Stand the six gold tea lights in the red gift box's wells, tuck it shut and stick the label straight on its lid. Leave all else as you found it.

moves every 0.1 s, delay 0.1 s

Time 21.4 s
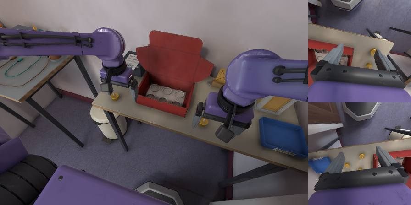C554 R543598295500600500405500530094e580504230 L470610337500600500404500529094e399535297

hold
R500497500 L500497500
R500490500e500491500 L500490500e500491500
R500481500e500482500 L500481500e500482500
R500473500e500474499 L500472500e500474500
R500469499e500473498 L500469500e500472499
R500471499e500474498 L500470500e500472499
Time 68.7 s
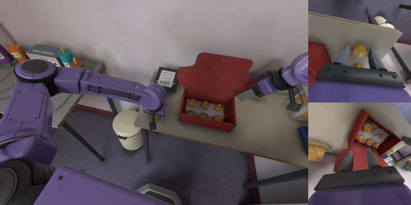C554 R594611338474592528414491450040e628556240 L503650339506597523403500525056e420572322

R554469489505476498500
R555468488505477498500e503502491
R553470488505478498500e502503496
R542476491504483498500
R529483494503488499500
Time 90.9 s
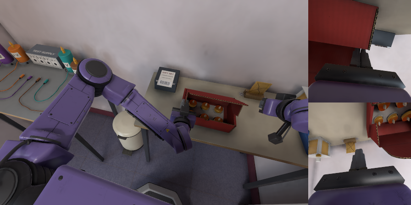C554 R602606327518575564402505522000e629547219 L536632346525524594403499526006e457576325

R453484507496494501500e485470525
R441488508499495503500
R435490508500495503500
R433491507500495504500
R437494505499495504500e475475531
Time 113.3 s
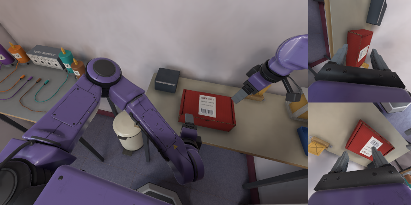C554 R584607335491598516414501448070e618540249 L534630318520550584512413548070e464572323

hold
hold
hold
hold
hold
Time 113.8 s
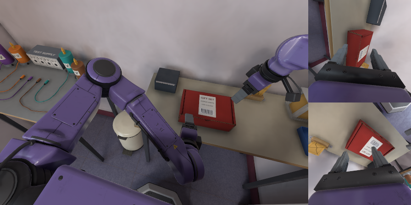C554 R584607335491598516414501448070e618540249 L534630318520550584512413548070e464572323

hold
hold
hold
hold
hold
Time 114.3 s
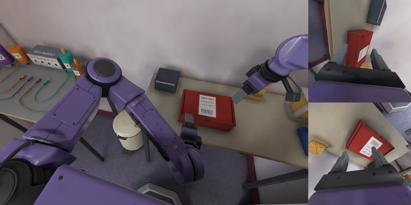C554 R584607335491598516414501448070e618540249 L534630318520550584512413548070e464572323

done
